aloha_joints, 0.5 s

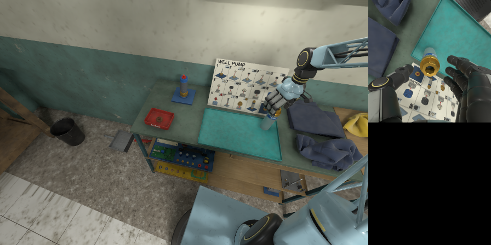R joints 33 32 40 103 -25 55 -110, 703 -28 182, 0 0 -100, -62 79 0, 80, tips 0 -53 176, 30 50 178, 0 50 178, -30 50 178. Torso joints 469. Camera 8 231 792, 55 22 -81, 37 -93 0
[0.568, 0.556, 0.700, 1.795, -0.434, 0.953, -1.920, 0.52, 0.000, -0.053, 0.176, 0.030, 0.050, 0.178, 0.000, 0.050, 0.178, -0.030, 0.050, 0.178, 0.469]

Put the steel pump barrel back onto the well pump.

[0.525, 0.642, 0.638, 1.843, -0.506, 0.823, -1.866, 0.42, 0.000, -0.044, 0.176, 0.030, 0.041, 0.178, 0.000, 0.042, 0.178, -0.030, 0.041, 0.178, 0.470]
